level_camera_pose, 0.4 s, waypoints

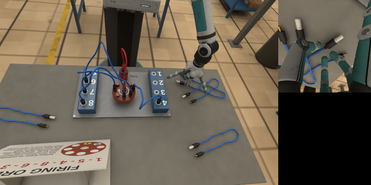R 366 688 544, 0 100 0, 38 0 92, 28, tips 0 -23 146, 111 -36 131, 12 17 147, -13 17 147, -113 -37 129. Base. Camera 1537, 10 84 54, 99 -12 0
R592672386500600500538500592028t500500500i500500500m500500500r500500500l500500500 B500500500

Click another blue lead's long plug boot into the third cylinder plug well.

R588679389500600500539500592013t500510495i499500501m495493496r506492495l504502504
